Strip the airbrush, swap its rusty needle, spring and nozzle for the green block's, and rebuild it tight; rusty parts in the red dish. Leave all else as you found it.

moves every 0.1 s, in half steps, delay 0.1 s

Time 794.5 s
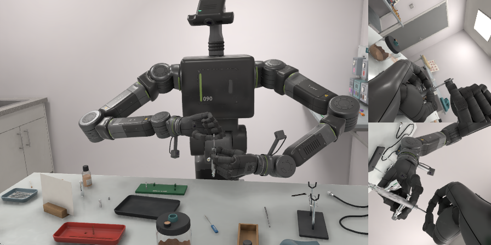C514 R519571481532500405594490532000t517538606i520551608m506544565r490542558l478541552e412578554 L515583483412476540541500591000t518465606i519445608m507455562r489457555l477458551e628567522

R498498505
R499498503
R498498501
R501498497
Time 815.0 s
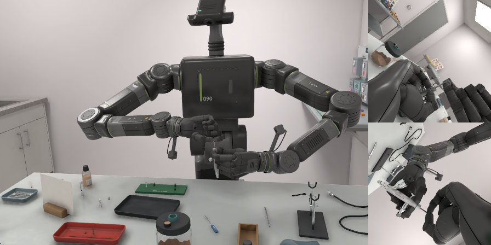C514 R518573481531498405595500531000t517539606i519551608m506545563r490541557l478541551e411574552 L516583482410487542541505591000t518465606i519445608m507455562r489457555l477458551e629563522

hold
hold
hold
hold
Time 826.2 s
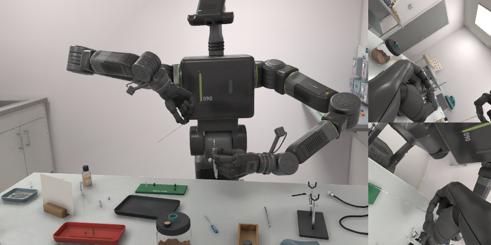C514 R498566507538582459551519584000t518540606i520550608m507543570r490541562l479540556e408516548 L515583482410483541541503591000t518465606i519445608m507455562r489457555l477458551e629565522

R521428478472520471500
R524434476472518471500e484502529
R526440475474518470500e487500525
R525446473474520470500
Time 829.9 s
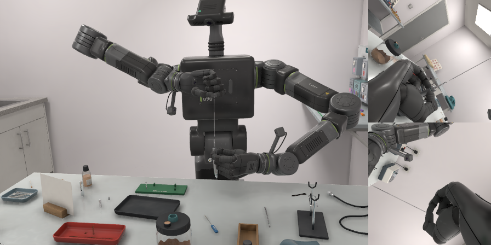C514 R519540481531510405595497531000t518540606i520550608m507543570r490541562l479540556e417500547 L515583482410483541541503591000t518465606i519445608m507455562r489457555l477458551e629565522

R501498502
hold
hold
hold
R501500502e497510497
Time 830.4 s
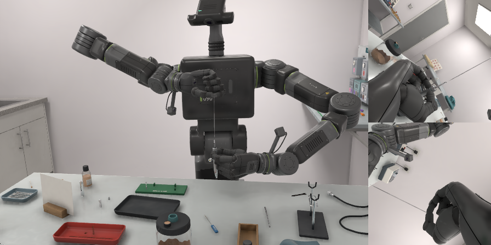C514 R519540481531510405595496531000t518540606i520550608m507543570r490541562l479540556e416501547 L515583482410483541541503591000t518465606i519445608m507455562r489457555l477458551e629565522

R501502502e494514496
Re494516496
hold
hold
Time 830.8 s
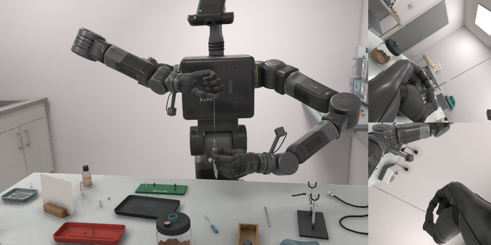C514 R519541481531510405595496531000t518540606i520550608m507543570r490541562l479540556e416503546 L515583482410483541541503591000t518465606i519445608m507455562r489457555l477458551e629565522

R502498504498500501500
hold
hold
R501500502
R499502503e495512498
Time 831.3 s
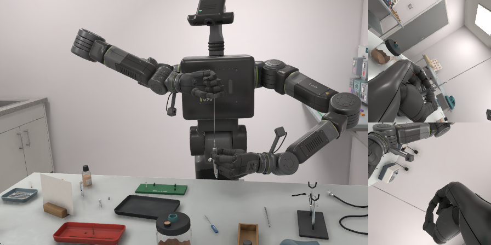C514 R519541481531510405595497531000t518540606i520550608m507543570r490541562l479540556e415503546 L515583482410483541541503591000t518465606i519445608m507455562r489457555l477458551e629565522

R499504503e491522495
R499504503
R499506503
R502508504
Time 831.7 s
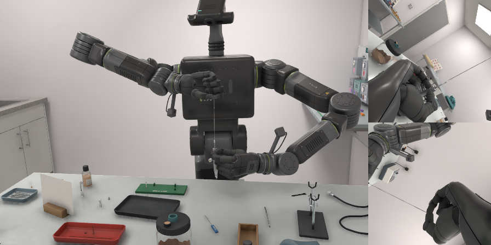C514 R519542481531509405595497531000t518540606i520550608m507543570r490541562l479540556e414506545 L515583482410483541541503591000t518465606i519445608m507455562r489457555l477458551e629565522

R502506504
R502506504
hold
hold
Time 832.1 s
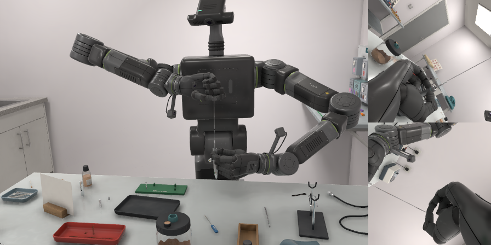C514 R519543481531509405595497531000t518540606i520550608m507543570r490541562l479540556e414507545 L516583482410483541541503591000t518465606i519445608m507455562r489457555l477458551e629565522

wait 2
R501498502
R501496502
R501494502
R502494504
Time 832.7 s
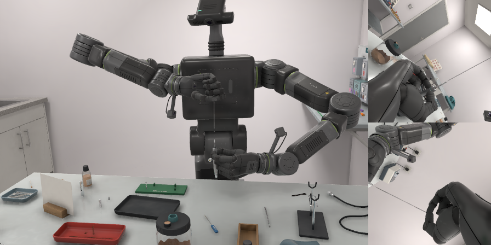C514 R519543481531510405595497531000t518540606i520550608m507543570r490541562l479540556e414507545 L515583482410483541541503591000t518465606i519445608m507455562r489457555l477458551e629565522

hold
hold
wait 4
R500500504
hold
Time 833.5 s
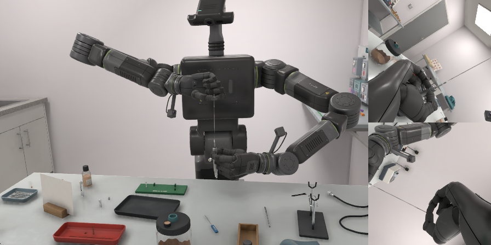C514 R519542481531510405595497531000t518540606i520550608m507543570r490541562l479540556e414506545 L515583482410483541541503591000t518465606i519445608m507455562r489457555l477458551e629565522

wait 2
R501498502
hold
R501500502
hold
R501500502
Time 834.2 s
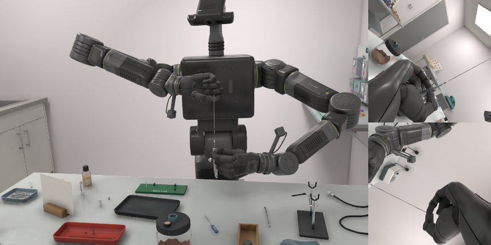C514 R519543481531510405595497531000t518540606i520550608m507543570r490541562l479540556e414507545 L515583482410483541541503591000t518465606i519445608m507455562r489457555l477458551e629565522

R501502502
hold
hold
hold
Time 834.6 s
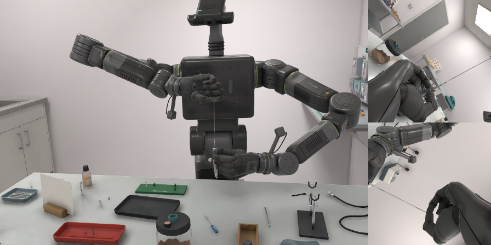C514 R519544481531510405595497531000t518540606i520550608m507543570r490541562l479540556e414507545 L515583482410483541541503591000t518465606i519445608m507455562r489457555l477458551e629565522

R502500504
R502502504
R499506503
R499508503499500498500
R499512503
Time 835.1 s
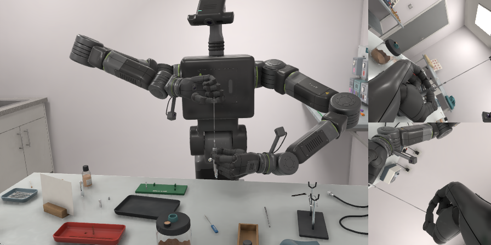C514 R519545481531509405595497531000t518540606i520550608m507543570r490541562l479540556e414508544 L515583482410483541541503591000t518465606i519445608m507455562r489457555l477458551e629565522

R499516503
R499520503
R499522503
R501522502
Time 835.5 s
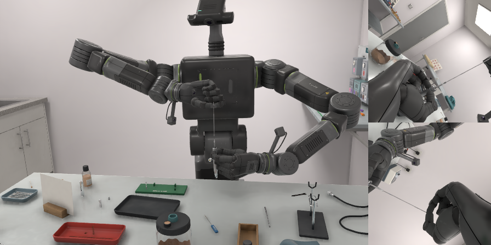C514 R519549481531509405595496531000t518540606i520550608m507543570r490541562l479540556e413511543 L515583482410483541541503591000t518465606i519445608m507455562r489457555l477458551e629565522

R501522502
R501520502e497526493
R501518502e493532494
R501516502e496522495
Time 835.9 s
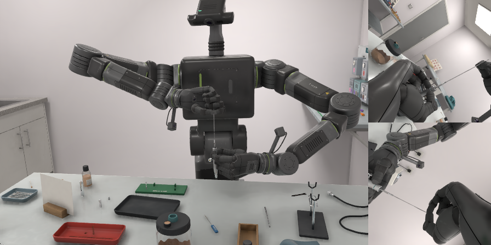C514 R519554481531509405595496531000t518540606i520550608m507543570r490541562l479540556e413517541 L515583482410483541541503591000t518465606i519445608m507455562r489457555l477458551e629565522

R501510502
R501508502
hold
hold
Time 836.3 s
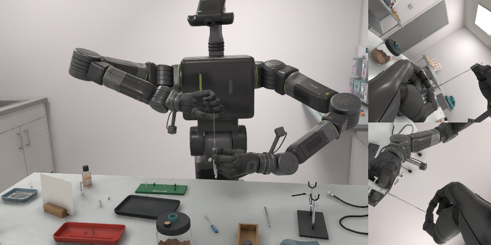C514 R519556481531509405595496531000t518540606i520550608m507543570r490541562l479540556e413519540 L515583482410483541541503591000t518465606i519445608m507455562r489457555l477458551e629565522

hold
R501500502
R501504502
R501508502
R501514502
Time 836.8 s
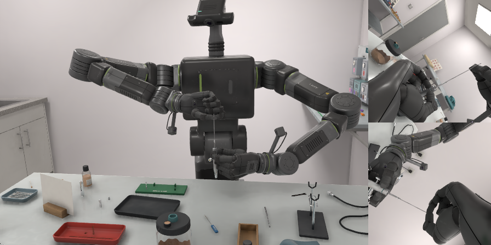C514 R519557481531509405595496531000t518540606i520550608m507543570r490541562l479540556e413520540 L515583482410483541541503591000t518465606i519445608m507455562r489457555l477458551e629565522

R501518502
R501520502
R501522502
R502522504
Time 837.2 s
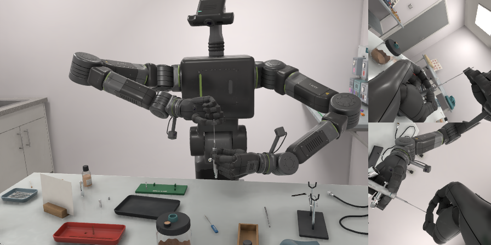C514 R519561481531509405595496531000t518540606i520550608m507543570r490541562l479540556e413523539 L515583482410483541541503591000t518465606i519445608m507455562r489457555l477458551e629565522

R502524504
R501522502e503512492
R501522502
R501522502
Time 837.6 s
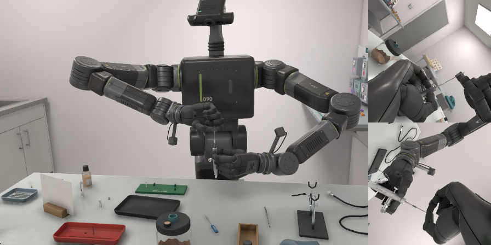C514 R519566481531509405595496531000t518540606i520550608m507543570r490541562l479540556e413526537 L515583482410483541541503591000t518465606i519445608m507455562r489457555l477458551e629565522

R499520503
R499514503
R501508502
R501504502
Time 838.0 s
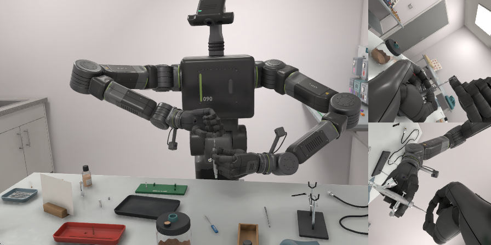C514 R519570481531509405595496531000t518540606i520550608m507543570r490541562l479540556e413529537 L515583482410483541541503591000t518465606i519445608m507455562r489457555l477458551e629565522

R502502504
R502502504
hold
hold
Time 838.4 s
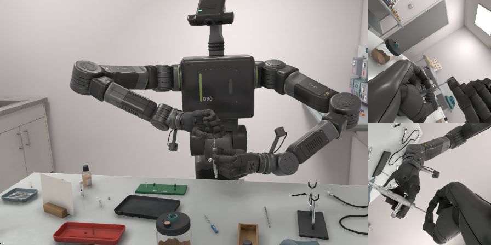C514 R519571481531509405595496531000t518540606i520550608m507543570r490541562l479540556e413530536 L515583482410483541541503591000t518465606i519445608m507455562r489457555l477458551e629565522

hold
Rt501502499i500498499
Rt500499500i500499500
Ri500501500
Rt500498500i500502500
Rt500497500i500503500
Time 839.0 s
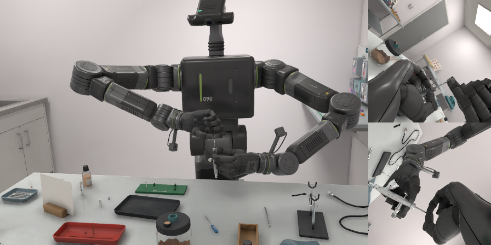C514 R519571481531509405595496531000t518539606i520550608m507543570r490541562l479540556e413530536 L515583482410483541541503591000t518465606i519445608m507455562r489457555l477458551e629565522

Rt500495500i499508500m500500501r500500501l500500501
Rt500493501i499510500m500500503r500500502l500500502
Rt500496500
Rt500499500m500500503r500500502
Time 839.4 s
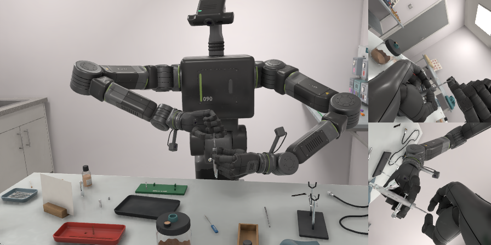C514 R519571481531509405595496531001t518534606i519558608m507543571r490541563l479540557e413530536 L515583482410483541541503591000t518465606i519445608m507455562r489457555l477458551e629565522

Ri499501500l500499501
hold
Rr500499501
Rl501500501
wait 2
R501496502
R500494500
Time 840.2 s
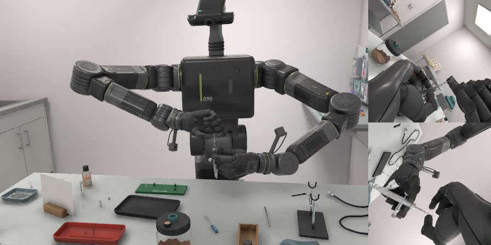C514 R519571481531509405595496531004t518533606i518561608m507543574r490540566l479539560e413530536 L515583482410483541541503591000t518465606i519445608m507455562r489457555l477458551e629565522

R500492500
R500492500
hold
hold
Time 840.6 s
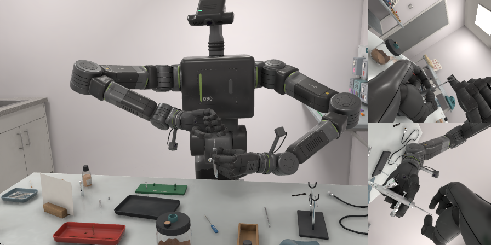C514 R519570480531509405595496531004t518533606i518561608m507543574r490540566l479539560e413529536 L515583482410483541541503591000t518465606i519445608m507455562r489457555l477458551e629565522

hold
Rt500504500i501495500
hold
Rt500504500i501495500
Ri500495500
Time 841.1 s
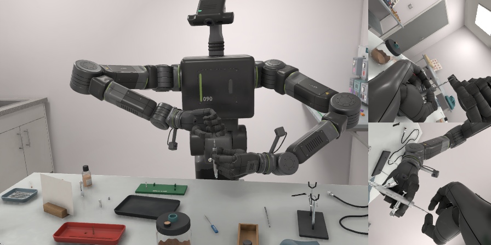C514 R519570480531509405595496531000t518536606i519557608m507543574r490540566l479539560e413529536 L515583482410483541541503591000t518465606i519445608m507455562r489457555l477458551e629565522

Ri500495500
Rt500501500i500495500
Rt500502500
Rt500504500
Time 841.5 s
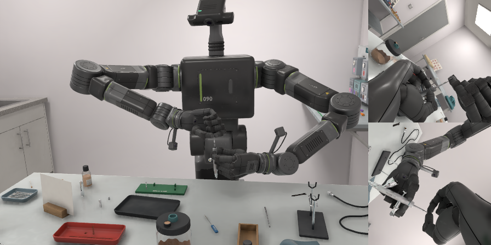C514 R519570480531509405595496531000t518538606i519552608m507543574r490540566l479539560e413529536 L515583482410483541541503591000t518465606i519445608m507455562r489457555l477458551e629565522

Rt500504500
Rt500502498i500497498
Rt500502498i501495497m500500499r500500499l500500499
Rt500503498m500500498r500500498l500500498
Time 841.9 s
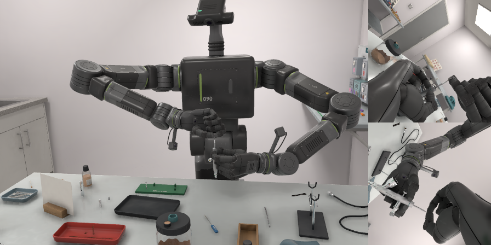C514 R519570480531509405595496531000t518540606i519551608m507543574r490540566l479539560e413529537 L515583482410483541541503591000t518464606i519445608m507455562r489457555l477458551e629565522

Rm500500497
Rr500501498l500500498
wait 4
R501500502
R501502502
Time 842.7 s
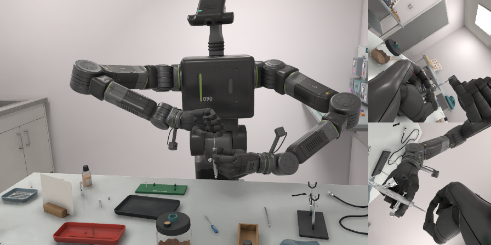C514 R519570480531509405595496531000t518540606i519551608m507543571r490541563l478539557e413529537 L515583482410483541541503591000t518464606i519445608m507455562r489457555l477458551e629565522

R501504502
R502504504
R502504504
hold
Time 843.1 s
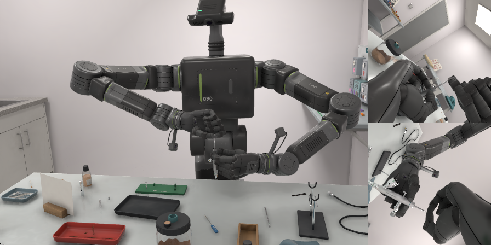C514 R519570480531509405595496531000t517540606i519550608m507543571r490541563l478539557e413530536 L515583482410483541541503591000t518464606i519445608m507455562r489457555l477458551e629565522

R501502502
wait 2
R501502502
hold
R501502502
hold
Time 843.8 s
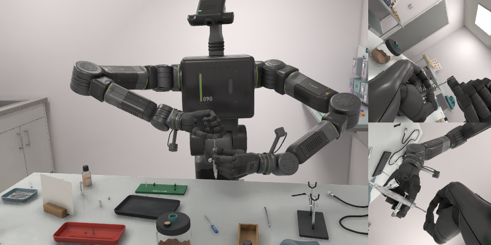C514 R519571480531509405595496531000t517540606i519550608m507543571r490541563l478539557e413530536 L515583482410483541541503591000t518464606i519445608m507455562r489457555l477458551e629565522

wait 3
R502498504
R502494504
R502492504
R501492502500500500500
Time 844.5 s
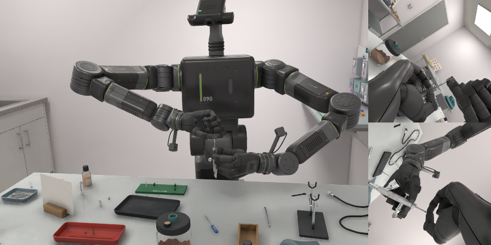C514 R519571480531509405595496531000t517540606i519550608m507543571r490541563l478539557e413530536 L515583482411482541541503591000t518464606i519445608m507455562r489457555l477458551e629565522

R501492502
hold
Rt502504498r500500499
hold
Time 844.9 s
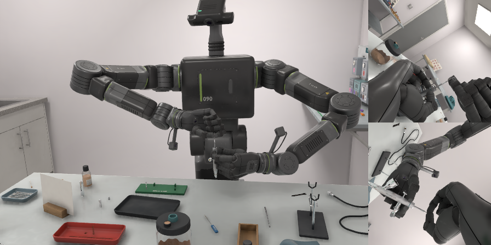C514 R519570480531509405595496531000t517540606i519550608m507543571r490541563l478539557e413530536 L515583482410483541541503591000t518464606i519445608m507455562r489457555l477458551e629565522

hold
Rt501502499i501498499
Rt499500500i500500501r500500501
Rt500499500i500501500
Rt500498500i500502500
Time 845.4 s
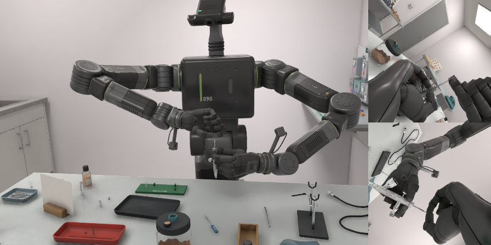C514 R519570480531509405595496531000t517540607i520550608m507543571r490541563l478539557e413530536 L515583482410483541541503591000t518464606i519445608m507455562r489457555l477458551e629565522

R502496504t500497500i499503500
R500490504t500496500i499503500
R499482503t500493500i499509500m500500501r500500501l500500501e502486504
R498476501t500496500m500500502r500500502l500500502e500478504
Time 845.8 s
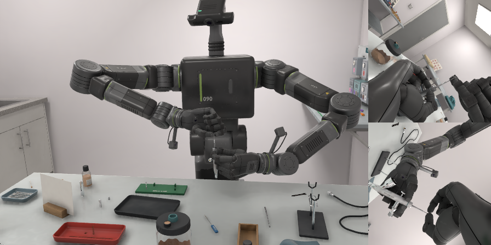C514 R519569481531509405595496531000t517536606i519554608m507543571r490541563l478539557e413529537 L515583482410483541541503591000t518465606i519445608m507455562r489457555l477458551e629565522

R498478501t500498500
R493480499m500500502
R487492495r500499501l501500501
R483494492
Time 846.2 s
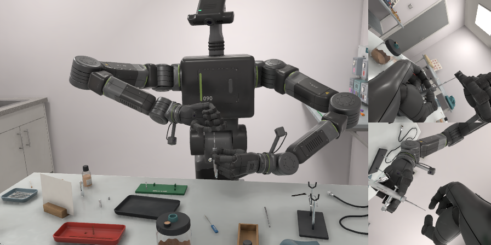C514 R518565480531509405595496531004t517533606i518561608m507543573r490541565l478539559e413526538 L516583482410483541541503591000t518465606i519445608m507455562r489457555l477458551e629565522

R487496495
R492498497
Rm499500501
hold
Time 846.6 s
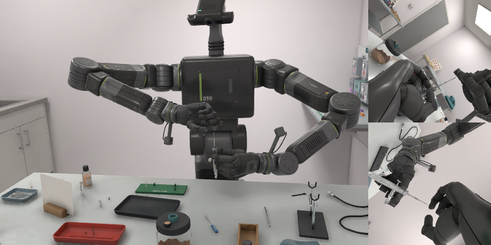C514 R515565478531509405595496531004t517533606i518561608m507543574r490540566l479539559e410527540 L515583482410483541541503591000t518465606i519445608m507455562r489457555l477458551e629565522

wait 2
R500500504
hold
R501504502
R501504502
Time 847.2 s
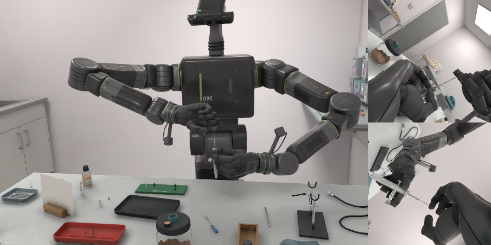C514 R515565479531509405595496531004t517533606i519561608m506543574r490540566l479539559e410527541 L515583482410483541541503591000t518465606i519445608m507455562r489457555l477458551e629565522

R501504502
R501504502
R501504502
R501504502i499499500
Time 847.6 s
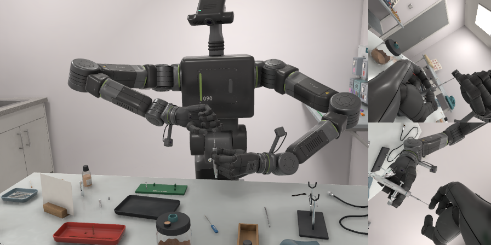C514 R515566479531509405595496531004t517533606i518561608m506543574r490540566l479539559e410528540 L515583482410483541541503591000t518465606i519445608m507455562r489457555l477458551e629565522

hold
hold
hold
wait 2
R501500502
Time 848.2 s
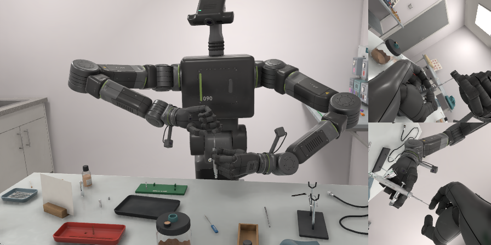C514 R515567479531509405595496531004t517533606i518561608m506543574r490540566l479539559e410529540 L515583482410483541541503591000t518465606i519445608m507455562r489457555l477458551e629565522

R501502502i500499499
hold
R501502502
hold
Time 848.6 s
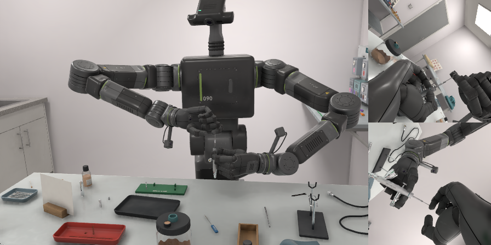C514 R515568479531509405595496531004t517533606i518560607m506543574r490540566l479539559e410529540 L515583482410483541541503591000t518464606i519445608m507455562r489457555l477458551e629565522

hold
hold
R502496504
R502494504i499500501
R505490502
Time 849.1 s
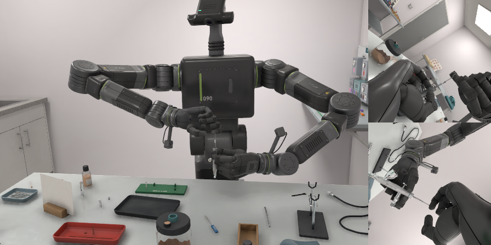C514 R515568479531510405595496531003t517533606i518560607m506543574r490540566l479539559e410529540 L515583482410483541541503591000t518464606i519445608m507455562r489457555l477458551e629565522

R508488503
R515490504
R518496505
R518500505i500500499
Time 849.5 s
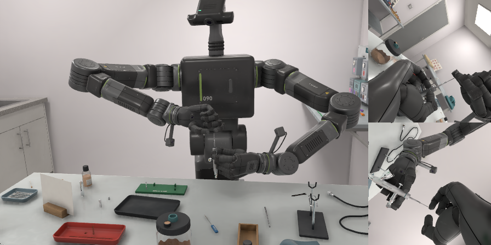C514 R517566479531509405595496531004t517533606i518561608m506543574r490540566l479539559e411528539 L515583482410483541541503591000t518465606i519445608m507455562r489457555l477458551e629565522

R515506504
R511510504
R503512503e509504491
R502508504
